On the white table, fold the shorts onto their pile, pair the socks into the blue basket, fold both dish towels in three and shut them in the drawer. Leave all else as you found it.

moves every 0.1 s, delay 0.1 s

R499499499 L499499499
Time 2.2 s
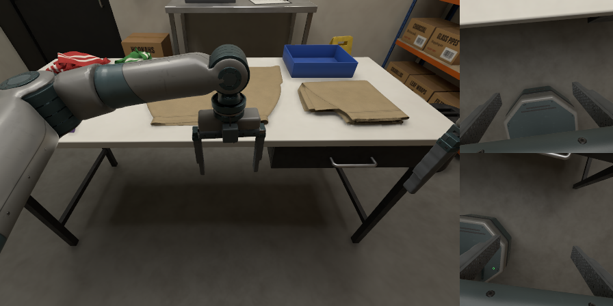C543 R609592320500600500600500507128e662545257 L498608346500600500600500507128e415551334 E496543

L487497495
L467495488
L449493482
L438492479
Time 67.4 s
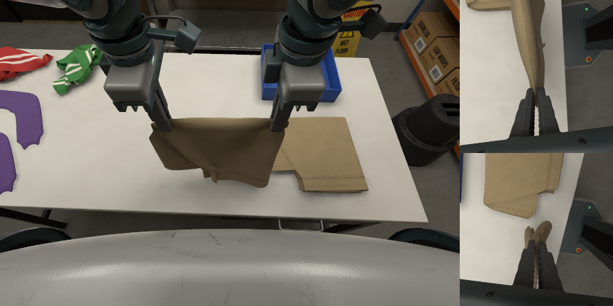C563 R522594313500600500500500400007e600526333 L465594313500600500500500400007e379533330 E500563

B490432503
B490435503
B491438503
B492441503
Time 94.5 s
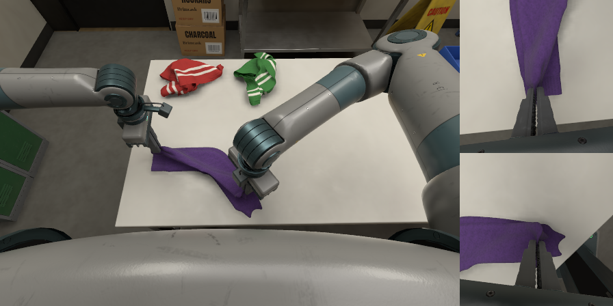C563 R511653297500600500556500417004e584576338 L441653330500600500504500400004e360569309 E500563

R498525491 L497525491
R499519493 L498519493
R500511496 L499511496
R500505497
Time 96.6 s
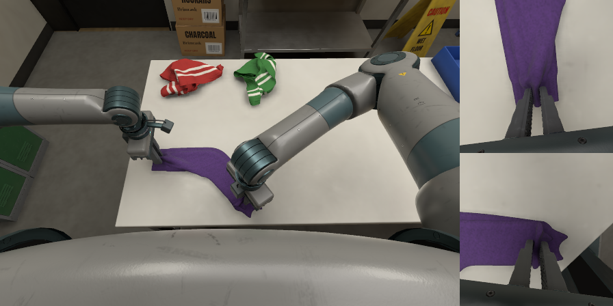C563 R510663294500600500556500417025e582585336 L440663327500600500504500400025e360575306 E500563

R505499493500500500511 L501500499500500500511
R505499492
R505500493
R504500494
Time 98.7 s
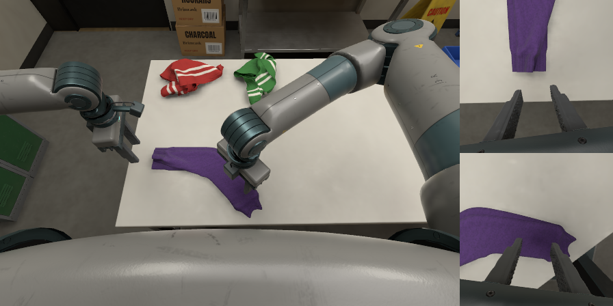C563 R506650302501600500566499425051e579571341 L428644324500600500513500401050e348562294 E500563

R462503540500481500500 L463460489500486501500
R462509538500482500500 L465461489499486501500
R465517533500485500500 L467462489499489500500
R471524528501489501500 L471465489500492500500
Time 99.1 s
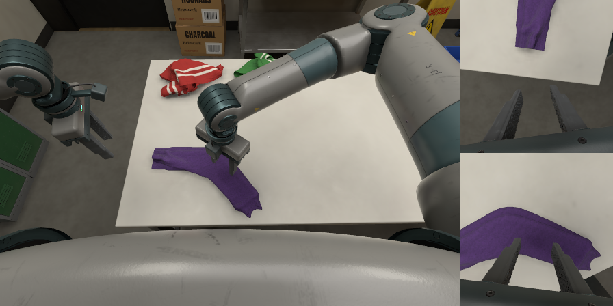C563 R493650317501600499581499442055e571567343 L414629321500600501529501404050e340555280 E500563

R480528518 L477471490500495500500
R488526510501497501500 L485479492
R496519504 L492487495
R499510501
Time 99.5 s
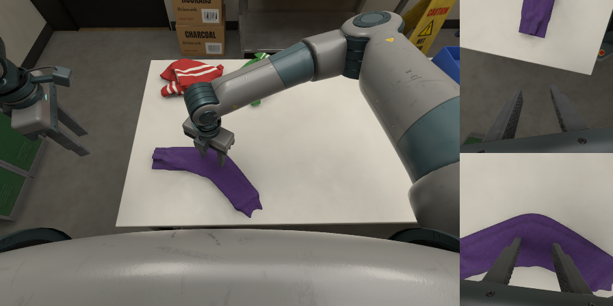C563 R485658324501600500586499450055e565571343 L406620318500600501536501407050e336550269 E500563

hold
hold
hold
R501500499
R501504499
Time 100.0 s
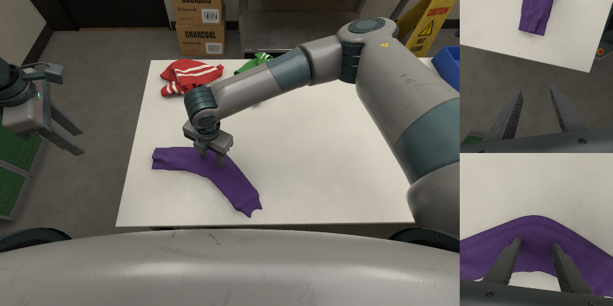C563 R484661325500600500587500450055e564573342 L405618317500600500537500407050e336550268 E500563

R501508499
R501510499
R501510499
R501508499
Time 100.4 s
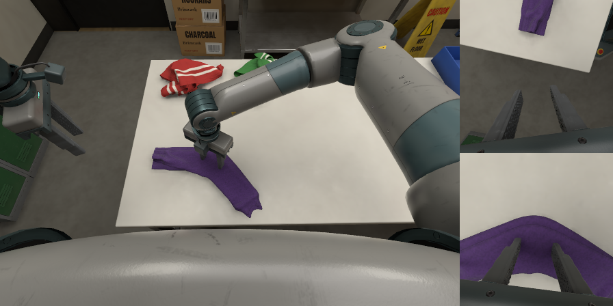C563 R484663325500600500587500450055e564574342 L405618317500600500537500407050e336550268 E500563

R501506499
R501505499
R501504499
R501503499
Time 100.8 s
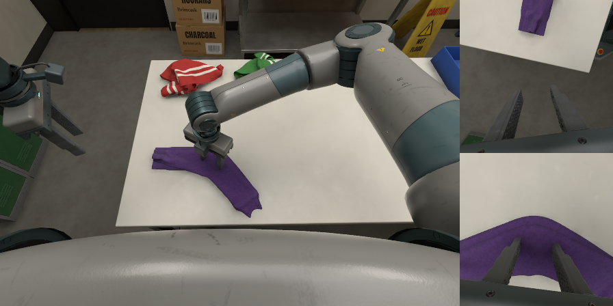C563 R484664325500600500587500450055e564575342 L405618317500600500537500407050e336550268 E500563

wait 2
R501503499500500500490
R501503499500500500490
R501502499
hold
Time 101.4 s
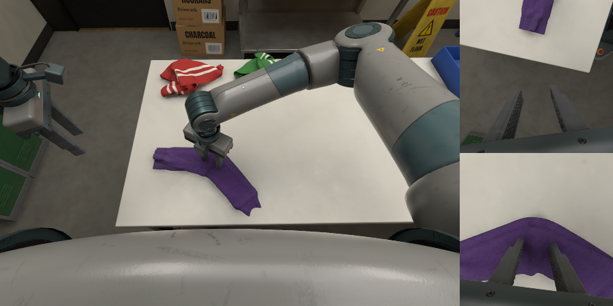C563 R484664325500600500587500450046e564575342 L405618317500600500537500407050e336550268 E500563

R502502499500500500492
hold
hold
hold
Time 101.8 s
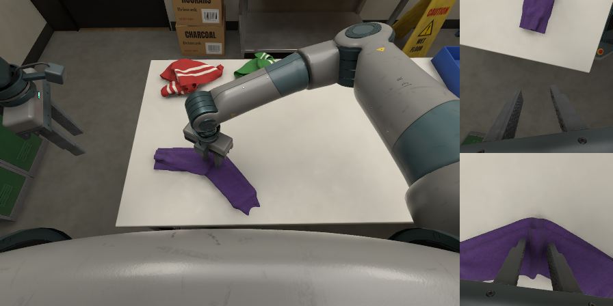C563 R484664325500600500587500450038e564575342 L405618317500600500537500407050e336550268 E500563

R501502499500500500491
hold
R501502499500500500503
hold
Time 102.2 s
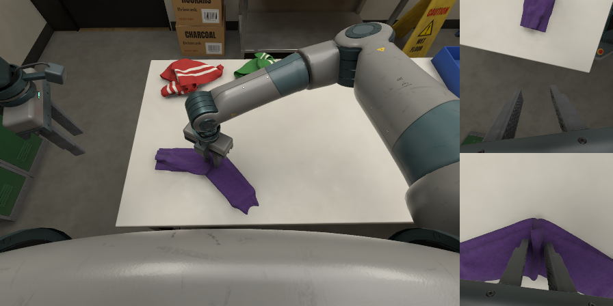C563 R484664325500600500587500450029e564575342 L405618317500600500537500407050e336550268 E500563

R502502499500500500493
R502502499500500500490
R502502499500500500490
hold
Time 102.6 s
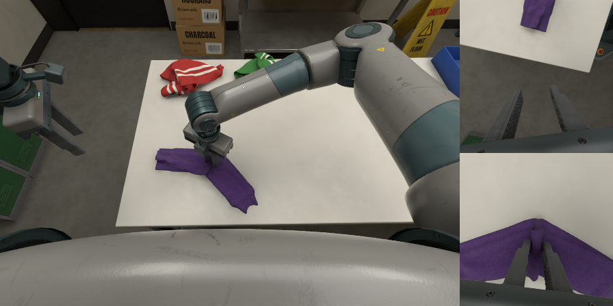C563 R484664325500600500587500450022e564575342 L405618317500600500537500407050e336550268 E500563

R502502499500500500493
hold
hold
hold
R501502499500500500493
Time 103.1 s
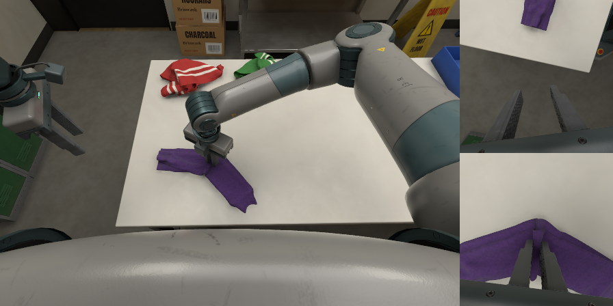C563 R484664325500600500587500450014e564575342 L405618317500600500537500407050e336550268 E500563

R501502499500500500493
hold
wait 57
R501490498
R501480497
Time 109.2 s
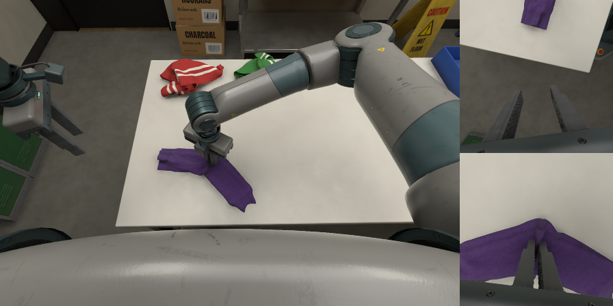C563 R484664325500600500587500451007e564575342 L405618317500600500537500407050e336550268 E500563

R500465496
R499454495
R500446496
R502443496500499499500
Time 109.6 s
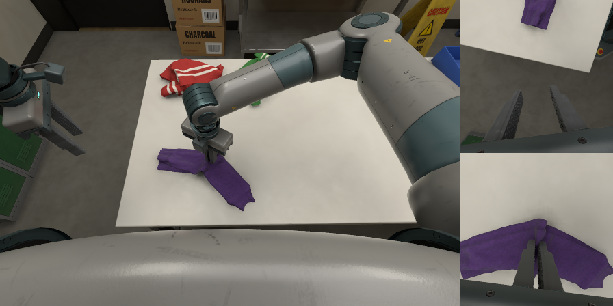C563 R484655324500600500587501450007e565569343 L405618317500600500537500407050e336550268 E500563

R504442498500497499500
R506443500500494499500
R508443502499491500500
R510443503499490500500
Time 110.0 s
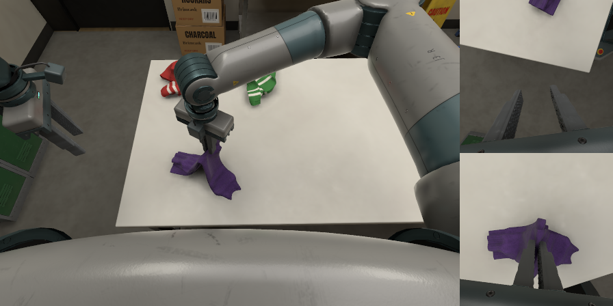C563 R484637323500600501588500453007e565557345 L405618317500600500537500407050e336550268 E500563

R512444504499490500500
R514446506500490500500
R518451511500490500500
R522456516500489500500e526471495
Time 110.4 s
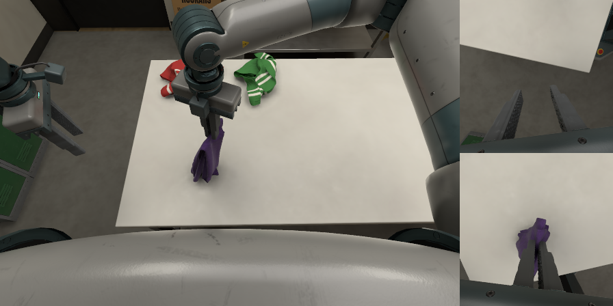C563 R488619325500600500593500463007e570545345 L405618317500600500537500407050e336550268 E500563

R527462523500489500500e531476493
R532467528500488500500e535479491
R535471533500488499500e538485490
R537473534500487499500
